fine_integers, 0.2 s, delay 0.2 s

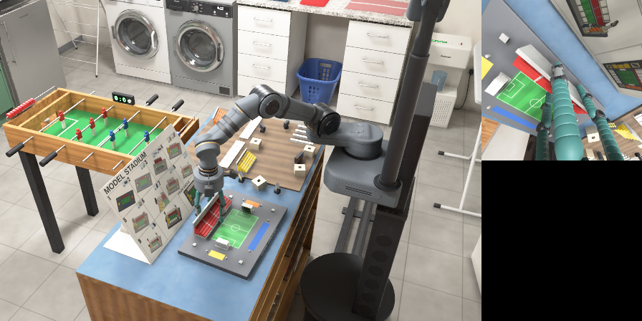R 489 406 38, -1 0 -100, 100 -4 -1, 71. Base. Camera -76 1466 1173, 31 -74 -60, -92 -40 1
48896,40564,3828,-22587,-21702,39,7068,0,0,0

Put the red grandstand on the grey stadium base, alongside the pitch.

48883,40470,3055,-22586,-21701,31,6121,1,-1,1
